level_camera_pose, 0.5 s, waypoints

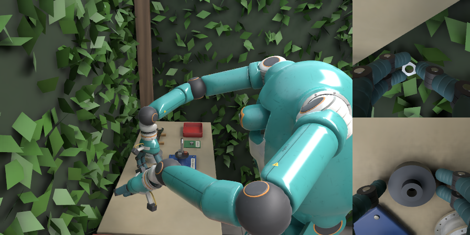R -107 633 970, 0 100 -1, -78 1 63, 60, tips 0 -39 145, 12 37 147, -12 38 147. L -170 559 742, -63 61 48, -71 -22 -67, 6, tips 0 13 145, 12 -9 147, -12 -12 146. Base. Camera 652, 0 39 92, 100 1 0
R473658492500600499422501563060t500500500i500500500m500500500 L457640436437561548429478433006t500500500i500500500m500500500 B500500500

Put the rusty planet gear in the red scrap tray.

R473654492500600499422501563047t500508500i500493500m500492500 L457640436437561548429478433000t500492497i500506497m500507497
